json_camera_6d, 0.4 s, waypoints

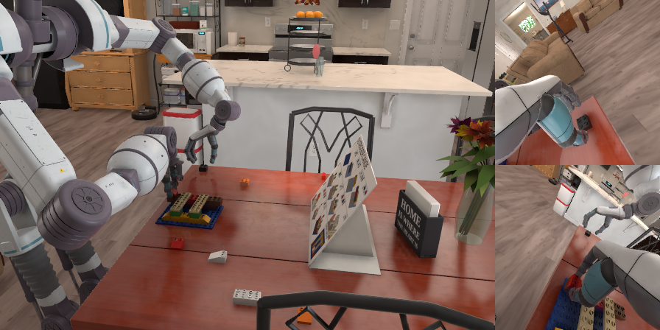R -261 85 1450, 0 93 37, 21 -36 91, 13, tips 22 35 153, 24 80 155, 9 56 79. L -190 -26 1777, -1 93 36, 99 7 -15, 58, tips 21 -19 153, 34 -97 155, 9 -97 154. Base. Camera 1452, 1 -93 -36
{"right": {"position": [-0.261, 0.085, 1.450], "rotation": [-0.978, -0.075, 0.192, 0.206, -0.361, 0.909], "gripper": 0.013, "thumb": [0.022, 0.035, 0.153], "index": [0.024, 0.080, 0.155], "middle": [0.009, 0.056, 0.079]}, "left": {"position": [-0.190, -0.026, 1.777], "rotation": [0.163, -0.358, 0.919, 0.987, 0.067, -0.149], "gripper": 0.058, "thumb": [0.021, -0.019, 0.153], "index": [0.034, -0.097, 0.155], "middle": [0.009, -0.097, 0.154]}, "base": [0.000, 0.000, 0.000]}

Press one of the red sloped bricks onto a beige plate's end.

{"right": {"position": [-0.260, 0.096, 1.453], "rotation": [-0.979, -0.073, 0.193, 0.206, -0.360, 0.910], "gripper": 0.000, "thumb": [0.025, 0.058, 0.146], "index": [0.027, 0.058, 0.147], "middle": [0.009, 0.056, 0.079]}, "left": {"position": [-0.190, -0.026, 1.777], "rotation": [0.163, -0.358, 0.919, 0.987, 0.067, -0.149], "gripper": 0.058, "thumb": [0.022, -0.018, 0.153], "index": [0.034, -0.098, 0.155], "middle": [0.009, -0.098, 0.154]}, "base": [0.000, 0.000, 0.000]}
